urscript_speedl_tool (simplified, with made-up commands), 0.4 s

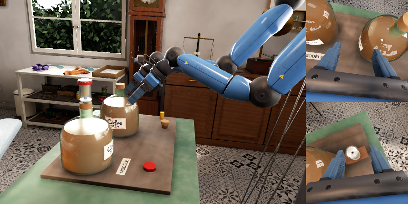R -108 317 1145, -60 77 21, 33 0 94, 56. L -59 266 868, -65 75 11, 15 -1 99, 71. Base. Camera 483, 2 31 95, 100 -5 0

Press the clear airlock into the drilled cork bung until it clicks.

right: speedl(in_tool([0.012, -0.032, 0.033, 0.05, 0.07, -0.08]), a=5)
right: rq_move(103)
left: speedl(in_tool([-0.161, -0.167, 0.024, 0.15, -0.03, -0.17]), a=5)
left: rq_move(61)
set_base([0.000, 0.000, 0.000])
